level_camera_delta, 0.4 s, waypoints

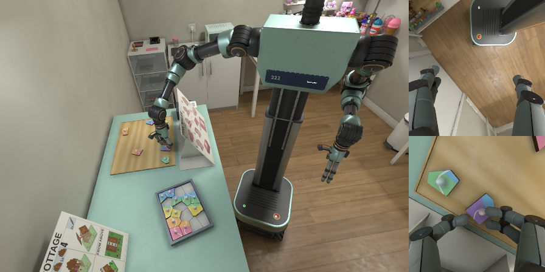R -274 884 858, 0 100 0, -72 0 69, 26, tips 0 -22 130, 12 21 131, -12 21 130. L 546 845 630, -3 100 2, 43 0 90, 126, tips 0 75 145, 12 -74 147, -12 -74 147. Base. Camera 930, -4 69 72, 100 5 0

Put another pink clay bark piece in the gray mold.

R500508517501506499500t500500500i500500500m500500500 L500500500 B500500500
